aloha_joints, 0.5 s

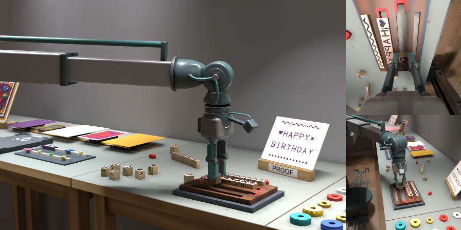R joints 65 88 242 242 0 -88 26, 454 -854 62, 0 0 -100, -100 1 0, 21. Torso joints 635. Base. Camera -551 -1499 381, 78 61 -15, 61 -79 0
[1.129, 1.533, 0.242, 0.242, 0.000, -1.532, 0.448, 0.22, 0.635, 0.000, 0.000, 0.000]

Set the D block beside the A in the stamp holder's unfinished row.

[1.127, 1.524, 0.241, 0.241, 0.000, -1.524, 0.448, 0.11, 0.635, 0.000, 0.000, 0.000]
